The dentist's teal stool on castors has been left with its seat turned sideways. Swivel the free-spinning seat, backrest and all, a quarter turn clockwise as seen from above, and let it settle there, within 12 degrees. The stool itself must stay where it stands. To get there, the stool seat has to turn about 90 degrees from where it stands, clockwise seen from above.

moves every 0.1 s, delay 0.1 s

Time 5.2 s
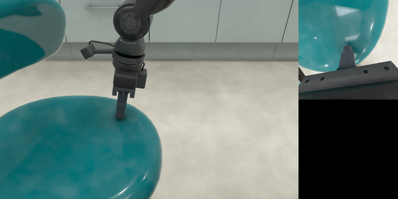C537 R480624393483598488499512599000e562496400

R508506489499509500500
R511506484499512500500
R512506480499515499500
R512506477499518499500
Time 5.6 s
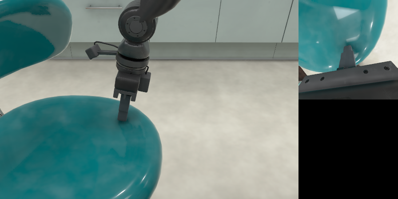C537 R483624389481598491516512598000e561491394

R512506475499519499500
R510506474499519500500
R508506474500519500500
R506506474500520500500
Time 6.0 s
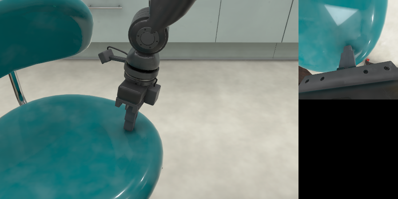C537 R486624380479598497542512590000e559486380

R504506473499520499500
R503506473499520500500
R501506473499519500500
R499506473499519500500
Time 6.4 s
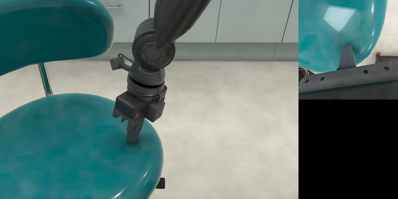C537 R487624371479598502563512577000e558485364

R497506475500519500500
R495506475500520500500
R493506475500520500500
R491506476500519500500
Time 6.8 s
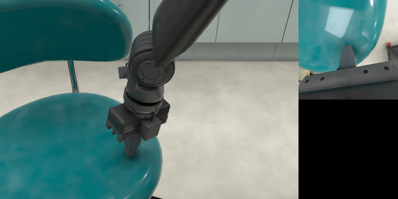C537 R486624361481598507582512557000e559488348

R489506477500519501500
R487506478500520501500
R485506480500520501500
R484506481500519501500
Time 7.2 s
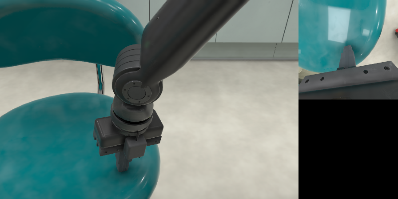C537 R482623351484598512594511532000e560495336

R484506484500517501500
R485506487501515501500
R487506490501513501500
R489506493501510502500
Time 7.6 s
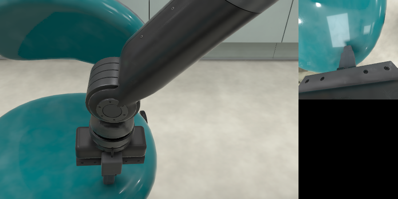C537 R476623344488598515599511509000e561503331

R492506496500507502500
R495506499500504501500
hold
R499506502
